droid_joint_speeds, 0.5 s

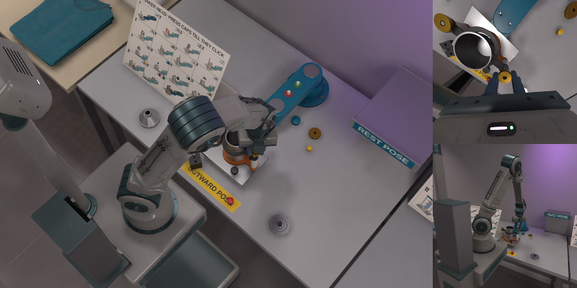R joints 57 22 43 131 -25 36 -41, 405 -115 169, -1 1 -100, 72 -69 -1, 27. Torso joints 564. Base. Camera -160 -522 1555, 32 33 -89, 68 -73 -3

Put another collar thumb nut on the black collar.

[-0.05, 0.03, -0.04, 0.02, -0.05, -0.05, 0.06, 0.84, 0.000, 0.000, 0.000, 0.000]
